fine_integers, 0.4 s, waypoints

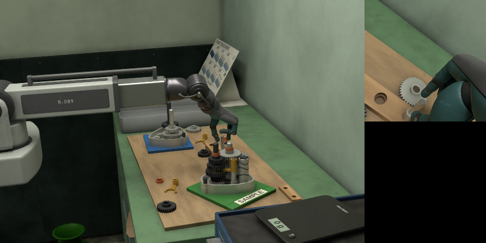R 750 16 102, -5 17 -98, 99 11 -3, 9, tips 15 28 122, 15 68 123, 6 36 87, -9 31 79, -18 32 70. Base. Camera 305 -1556 695, 18 93 -31, 98 -20 -4
75001,1627,10209,-19983,-22189,-1350,898,1467,2806,12228,1495,6774,12287,627,3634,8690,-867,3135,7854,-1830,3234,7034,0,0,0

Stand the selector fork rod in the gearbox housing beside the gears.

74951,1685,9916,-19991,-22194,-1349,357,1467,3356,12178,1545,6324,12237,623,3644,8708,-869,3124,7731,-1744,3199,7052,-15,20,-2
